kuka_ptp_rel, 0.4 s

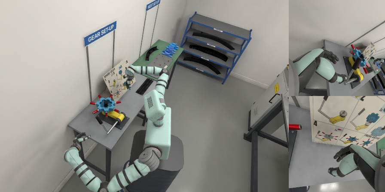R joints 93 124 -89 112 -105 99 -145, 319 -490 176, -30 50 -82, 42 -70 -58, 31, tips 12 18 104, 18 61 105, 3 61 105. L joints 56 47 -32 84 141 -78 69, 519 79 179, -57 -81 -13, -76 46 46, 48, tips 12 -9 104, 18 -70 105, 3 -70 105. Torso joints 228. Base. Camera 199 738 1301, -2 -72 -69, -98 -12 15

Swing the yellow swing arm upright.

R: PTP_REL {A1 0.01, A2 0.10, A3 0.02, A4 0.11, A5 -0.01, A6 0.01, A7 0.01}
R: GRIP(30.5)
L: PTP_REL {A1 -1.98, A2 -12.52, A3 -3.59, A4 -5.06, A5 -0.56, A6 9.85, A7 3.36}
L: GRIP(48.2)
